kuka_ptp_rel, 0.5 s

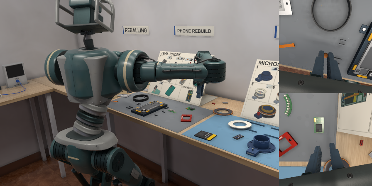R joints 86 79 -86 107 -86 85 123, 412 -385 908, 5 11 -99, 100 -9 4, 20. L joints 90 23 -91 109 -90 89 69, 384 36 907, 0 0 -100, -29 -96 0, 9. Torso joints 345. Base. Camera -909 -778 1380, 82 48 -31, 48 -88 -8

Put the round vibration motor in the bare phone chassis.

R: PTP_REL {A1 0.37, A2 -12.44, A3 -0.59, A4 -28.07, A5 1.43, A6 0.49, A7 -2.25}
L: PTP_REL {A1 -1.51, A2 -17.80, A3 -1.21, A4 1.91, A5 -2.23, A6 -0.96, A7 18.73}
L: GRIP(0.0)
SET_torso({t1 1.4})
